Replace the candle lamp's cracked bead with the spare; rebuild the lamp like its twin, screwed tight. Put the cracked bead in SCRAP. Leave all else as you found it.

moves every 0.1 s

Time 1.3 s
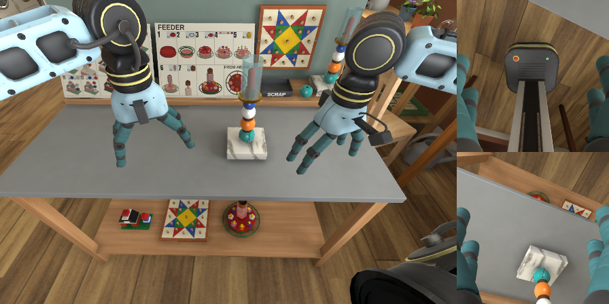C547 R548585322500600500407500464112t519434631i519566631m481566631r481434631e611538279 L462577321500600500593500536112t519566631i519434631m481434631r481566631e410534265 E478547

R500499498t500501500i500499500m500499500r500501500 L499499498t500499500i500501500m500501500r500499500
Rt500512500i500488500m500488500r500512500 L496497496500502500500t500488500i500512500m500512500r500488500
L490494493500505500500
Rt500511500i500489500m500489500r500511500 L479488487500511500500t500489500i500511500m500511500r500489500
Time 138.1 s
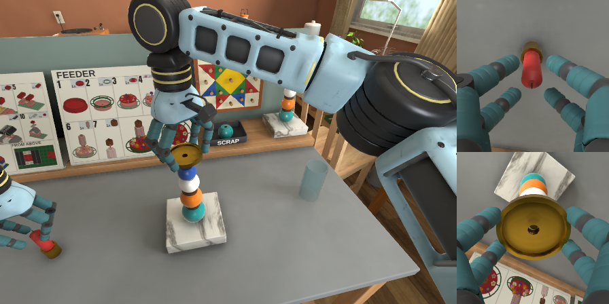C538 R477568329500600500431500428057t519464631i519537631m481537631r481465631e546531301 L395607310500600500409499458024t519520631i519480631m481480631r481520631e375544236 E489538

L503543499e498518505
R502501499 L502538499e499515506
L502531499501499500500
L501521499
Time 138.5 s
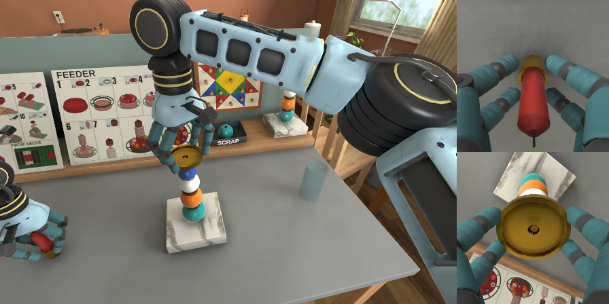C538 R477569329500600500431500427057t519464631i519537631m481537631r481465631e547531301 L395620310500600499409499458024t519520631i519480631m481480631r481520631e375548238 E489538

Lt500495500i500505500m500504500r500495500
L501504499501499500500
R501499499 L501500499500498500500t500495500i500505500m500504500
Ri501469492m501469492r501530492 L501499499500498500500t500494500i500505500m500504500r500495500
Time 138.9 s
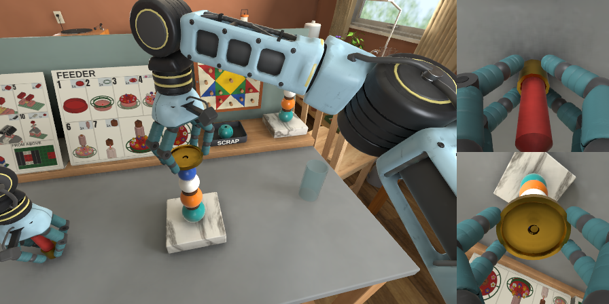C538 R477569329500600500431500428057t519464631i519537631m481537631r481465631e547531302 L395623310500600500410500457014t519515631i519485631m481484631r481515631e375549238 E489538

Ri501469492m501469492r501530492 L501499499t500495500i500505500m500504500r500495500
Ri501469492m501469492r501530492 L501499499500499500500t500496500i500505500m500504500r500495500
Ri501469492m501469492r501530492 Lm500504500
Ri501469492m501469492r501530492 Lt500496498i500505498m500504498r500495498
Ri501469492m501469492r501530492 Lt500490495i500515493m500514494r500485493
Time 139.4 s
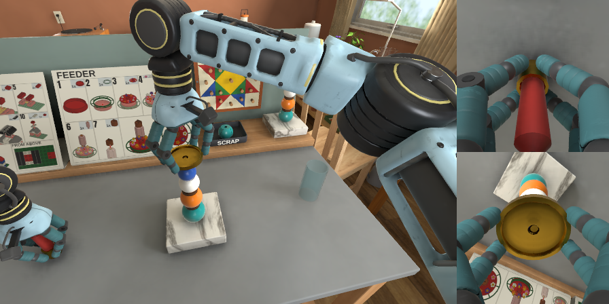C538 R477569329500600500431500427057t519464631i519537631m481537631r481465631e547531301 L395623310500600500410500456006t519511631i519489632m481487631r481512631e375549238 E489538

R501500499i501469492m501469492r501530492 Lt500488494i500518491m500517492r500482491
R501505499i501469492m501469492r501530492 Li500517491m500517492r500483491
R502510499i501469492m501469492r501530492 L501497499t499490496i500517491m500517492r500482491
R502511499i501469492m501469492r501530492 L501492499t499490495i500518490m500517491r500481490
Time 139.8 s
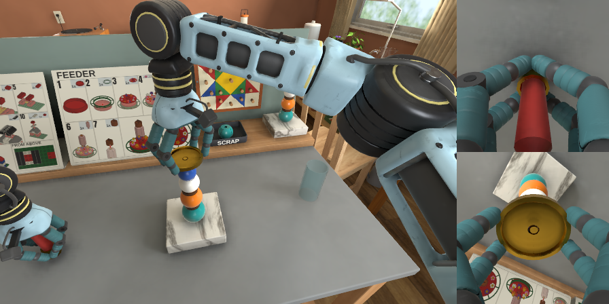C538 R477570329500600500431500427057t519464631i519537631m481537631r481465631e547531302 L395623310500600500410500456000t519506629i519492630m481491630r481509630e375549238 E489538

R502509499t499514498i501476495m501476495r501523495 L502484500t499490495m500518491
R502504499500499500500t500505499i500492499m500492499r500508499 L507471501
R501500499500498500500t500499500i500501500m500501500r500499500 L513459502m500517491
R501496499t500497500i500503500m500503500r500497500 L523452504
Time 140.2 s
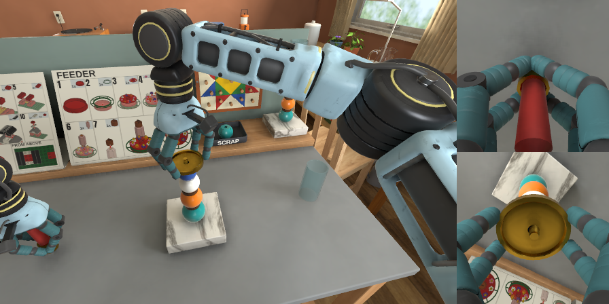C538 R477572329500600500432500427059t519463631i519539631m481538631r481463631e548532302 L397616310500600500410500456000t519505629i519493629m481492629r481509630e375548237 E489538

R502491499t500495500i500505500m500505500r500495500 L532449507t499489495i500519490m500519490r500479489
R504482497t500492500i500507500m500507500r500492500 L540450509t499489494i500521488m500520488r500478487
R508475495501499502500 L546451510t499490495i500520489m500520489r500478488e516475523
R520476487504496505500t500497500i500502500m500503500r500496500 L549452510t499492496i500518491m500517491r500480490
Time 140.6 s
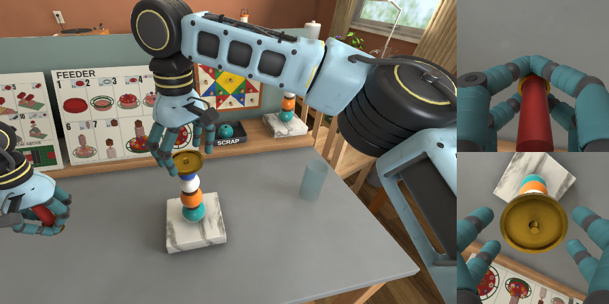C538 R477569329500600500432500426071t519457631i519544631m481543631r481458631e548531302 L406602312500600500410500456000t520503628i519494629m481493629r481508630e378542242 E489538

R533482479507491509500t499507500i500494500m500494500r500506500 L550453510t499493497i500516492m500515492r500482491
R544492472510488513500t499513500i500489500m500489500r500512500e574501497 L551453511t499494497i500515492m500514493r500483492
R547502470511486515500t500513500i500489500m500489500r500512500e581509493 L551453511t499495498i500513493m500512494r500485493
R541515473512488517500t500512500i500489500m500489500r500512500e579518489 L551454511t499497499i500511495m500510496r500486494
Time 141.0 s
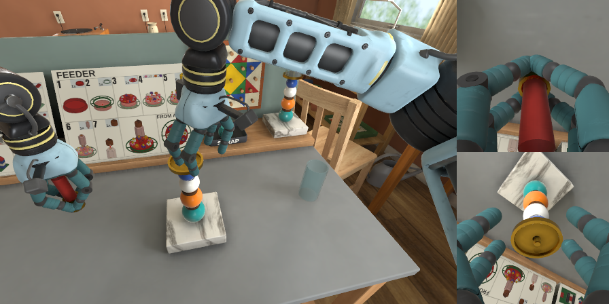C538 R486564323490599508439500420059t518464631i519539632m481538631r481463631e567530301 L421587316500600500410500456000t520503628i519494629m481493629r481509630e385533250 E489538

R531528479512490519500t500512500i500488500m500488500r500512500e572527487 L551454511t499498499i500509496m500509496r500488495
R519540486512493520500t500505500i500488500m500488500r500511500 L551455511i500508497m500507497r500489496
R509548492512496521500t500505500i500494499m500494499r500506499 L552457512t499500500i500506498m500506498r500491497
R502553496512498522500t500501500r500501499 L555461512t499500500i500504498m500504498r500493497
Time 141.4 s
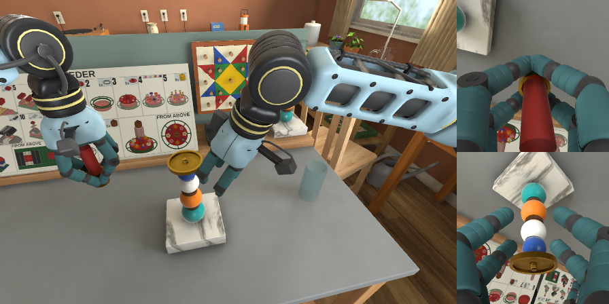C538 R495575318466592521448500414034t519475631i519525631m481525631r481476631e588540297 L439572320499600500410499456000t520504629i519494630m481492630r481510631e395526258 E489538

R498556499513499522500t500506499i500492498m500492498r500508498 L557466513t499501501i500503499m500503499r500494498
R495560500512499522500t500502500i500497500m500498500r500501500 L561475513t499501501i500502499m500502499r500495498
R492562502511499520500t500507498i500490497m500490497r500510497 L563483514t499502501i500501500m500501500r500496499
R488561503508499516500t500499501i500501501m500501501r500498501 L563493514t499500501r500497499
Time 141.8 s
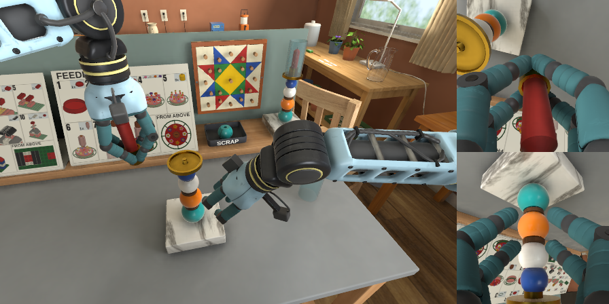C538 R493593319446578532449500414024t519480630i519520630m481520630r481480630e599553292 L457562325499600499410499456000t520506630i519493630m481491630r481510631e410521266 E489538

R485556505506499510500m500502501e497529503 L560499513i500501500m500501500
R486544505 L548503510t499501501m500501500r500497499
R489530504502500502500 L534503507i500501499m500500499
R493517502 L519502503r500498499
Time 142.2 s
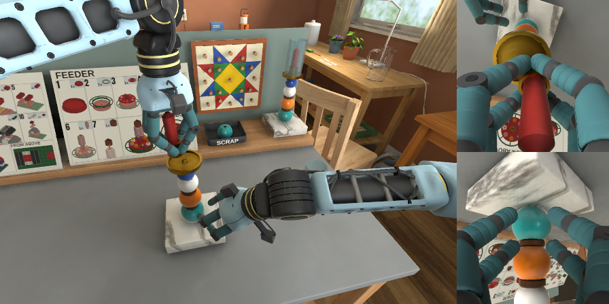C538 R489608321439571536450500414027t519478631i519521631m481521631r481478631e598560293 L474562328499600499410499456000t520505631i519492631m481490631r481510631e424521272 E489538

Li500501499
Lm500500501
Li500501500
hold
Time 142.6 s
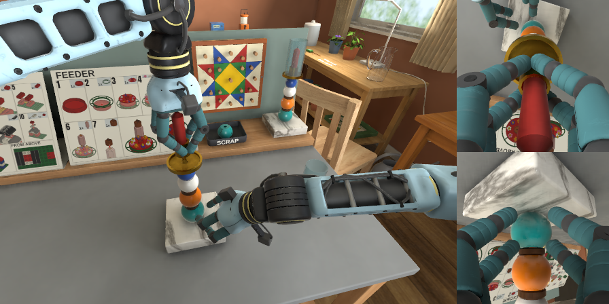C538 R488610321439571536449500414027t519478631i519522631m481522631r481478631e597561293 L477562329500600500410500456000t520505631i519491631m481489631r481511632e426521273 E489538

hold
Lm500500499
hold
R498499499 L498499498
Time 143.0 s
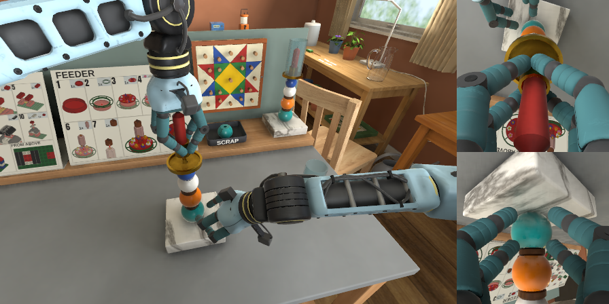C538 R488610321439571536449500414027t519478631i519522631m481522631r481478631e597561293 L477562329500600500410500456000t520506631i519491631m481489631r481511632e426521273 E489538

L497500498
hold
hold
hold
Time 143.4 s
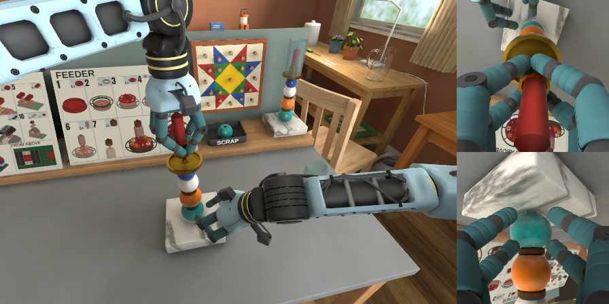C538 R488610321439571536449500414027t519478631i519522631m481522631r481478631e597561294 L476563329500600500410500456000t520506631i519491631m481489631r481511632e426521273 E489538

hold
R499504499 L501504498
R499508499 L501509498
R499511499 L501511499
R500510499 L500510499500501500500
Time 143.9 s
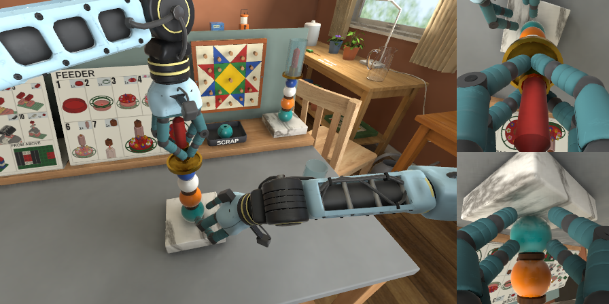C538 R487612321439571536449500414027t519478631i519522631m481522631r481478631e596562294 L476565329500600500410500456000t520506631i519491631m481489631r481511632e425522273 E489538

R500508499 L500507499500506500500
R500505499 L500505498500513500500
L499503498500524500500
L499502498500535500500
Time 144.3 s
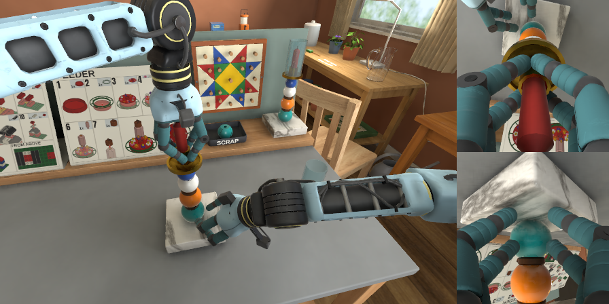C538 R487613321439570536449500414027t518478631i519521631m481522631r481478631e596563294 L477567329500600500406500466000t520506631i519491631m481489630r481511632e425523274 E489538

Ri500501500 L499502499500549500500
L499501499500561500500e497507504
L499501499500570500500
Rt501499499 L499501499500574500500
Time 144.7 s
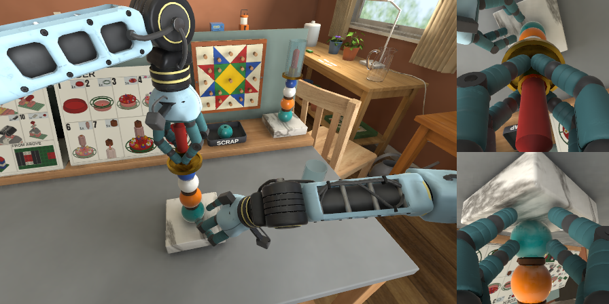C538 R487613322439570536449500414027t518478631i519522631m481522631r481478631e596563294 L476567329500600500401500515000t520506631i519491631m481489630r481511631e423525275 E489538

L499501499500575500500
Rt501499500 L499501499500576500500
L498501499500576500500
Ri500500501m500498499r500502499 L498502499500576500500
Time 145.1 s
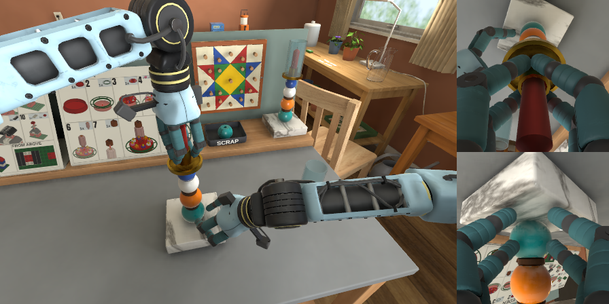C538 R487613322439570536449500414027t518478630i519521630m481522631r481478631e596564294 L476567329500600500452500588000t520506631i519491631m481489630r481511631e422529277 E489538

Rt500505499i500492498m500490497r500510497 L498501500500576500500
Rt500509497i500484495m500484494r500516494 L498501500500576500500
Rt500510497m500486495r500514495 L499501500500576500500
Rt500505499i500489497m500495499r500505499 L499501500500576500500
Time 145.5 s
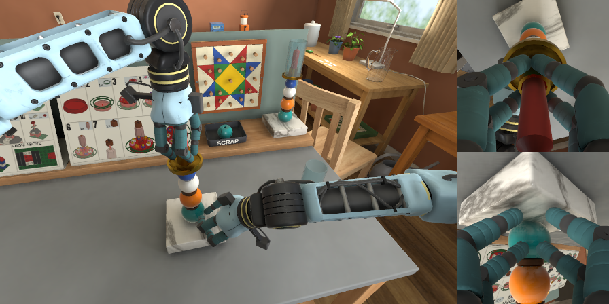C538 R487613321439570536449500414020t518484629i519519630m481511628r481489628e596564294 L476567329501600500522500598000t520506631i519491631m481489630r481511631e422532278 E489538

Rt500493503i500504502m500513505r500487505 L499501500500576501500
Ri500506502r500486505 L499501500500575500500
Rt500492502i500507502m500512503 L499501500500575500500
Rt500493502i500507502 L499501500500576500500e501500500
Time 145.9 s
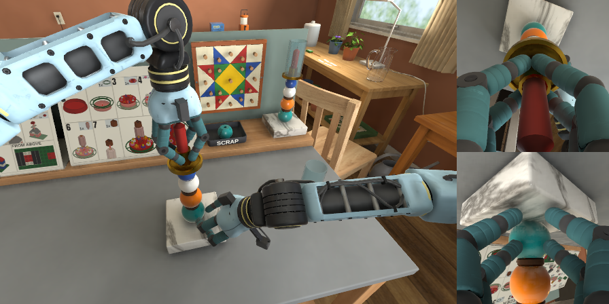C538 R487613321439570536449500414020t518483630i519519630m481520631r481480631e596564294 L476567329500600499591500542000t520506631i519491631m481489630r481512632e422534279 E489538

Rt501493501i500507502 L499501500501576500500e500495498
Rt501493502 L500501500501576500500
Rt501493502i500508503 L500501500500576500500
Rt501493502 L500501500500576500500
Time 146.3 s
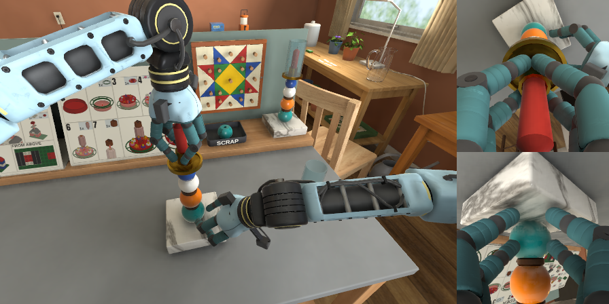C538 R487613321439570536449500414022t518481630i519519630m481522631r481479631e596563294 L476568329500600500593500462000t520506631i519491631m481489630r481512631e422533279 E489538

Rt501492502i500509503 L500501500500576500500e501499500
Ri500510502 L500501499500576500500
Rt501492501 L500501499500576500500
Ri500511502 L500501499500576500500
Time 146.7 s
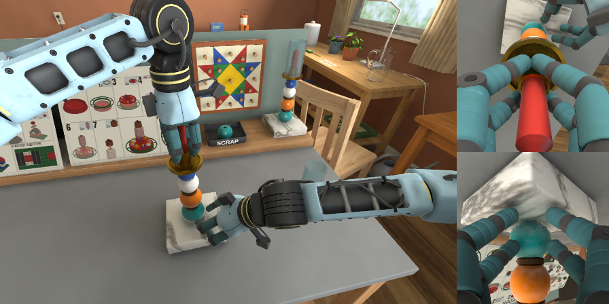C538 R487613321439570536449500414024t518480631i519519631m481522631r481479631e596563294 L476568329500600500544500410000t520506631i519491631m481489630r481511631e423534279 E489538

Rt501492501 L500501499500576500500
Ri500512502 L500501499500572500500
Rt501493502 L499501499500553500500
Ri500513502
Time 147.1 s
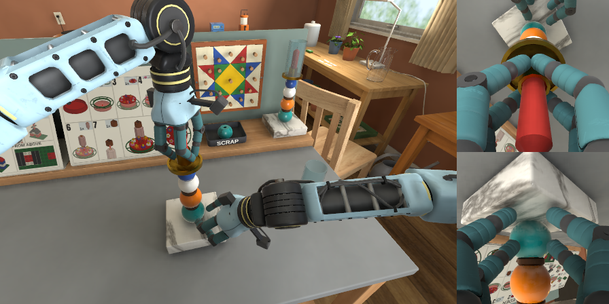C538 R487613322439570536449500414026t519478631i519520631m481522631r481479631e596563294 L476568329500600500466500406000t520506631i519491631m481489630r481511631e423536280 E489538

L499501499500513500500
Ri500511502
hold
hold
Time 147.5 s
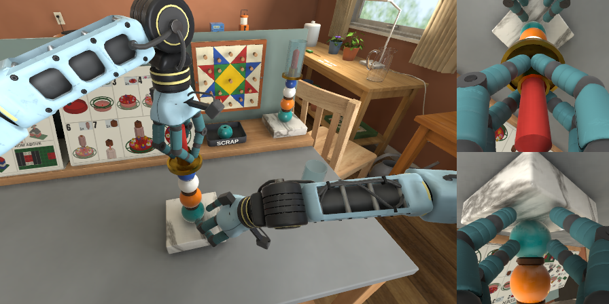C538 R487613321439570536449500414029t519478631i519523631m481522631r481479631e596563294 L476568329500600500450500413000t520506631i519491631m481489630r481511631e423536280 E489538

Ri500509502 L499500499500501500500t499502500i500501499m500501500r500498499
L499499499500500500500t499505500i500498499m500499500r500500499
L499499499500486500500t499510501i500493500m500495501r500505500
L499499499500468500500t499513501i500490500m500492501r500508500e501494498
Ri500508502 L499499499500448500500t499511500i500491500m500492500r500509500e500486494
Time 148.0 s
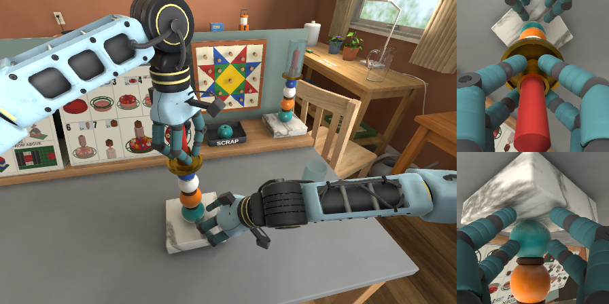C538 R487613321439571536449500414029t519478631i519523631m481522631r481479631e596563294 L476568329500600500460500408013t519515631i519485631m481485631r481515631e423536280 E489538

L499499500500433500500m500495500
L499500500500425500500t500502500i500498500r500503500
Rt501494501i500508502 L499500500500421500500e501488495
L500500500500419500500
